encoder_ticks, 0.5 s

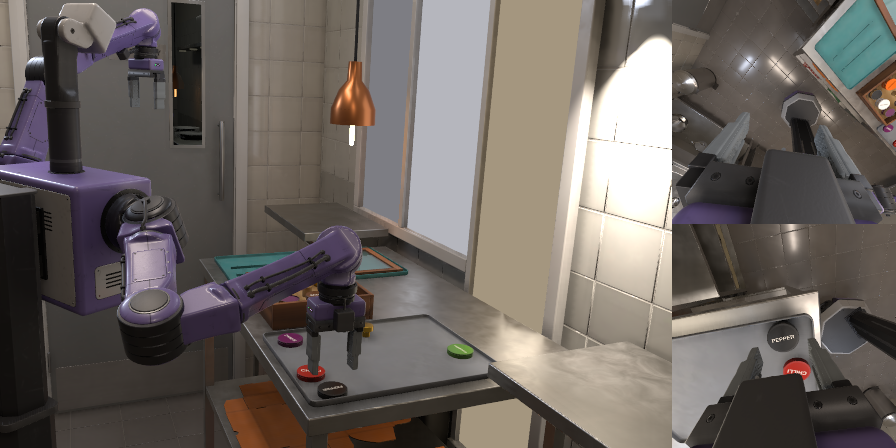R joints 112 139 80 124 32 131 -119, 196 -568 63, -1 1 -100, -84 54 1, 66. L joints 160 5 -4 51 51 -141 48, 498 309 472, 0 0 -100, 0 -100 0, 94. Torso joints 765. Base. Camera -670 -1158 561, 80 55 -22, 57 -82 4
3323,3625,2958,3459,2408,3535,690,66,3873,2100,1997,2626,2633,448,2590,94,765,0,0,2048

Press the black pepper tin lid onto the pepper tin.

3361,3658,2870,3456,2386,3453,721,66,3872,2100,1997,2626,2633,448,2590,94,765,0,0,2048
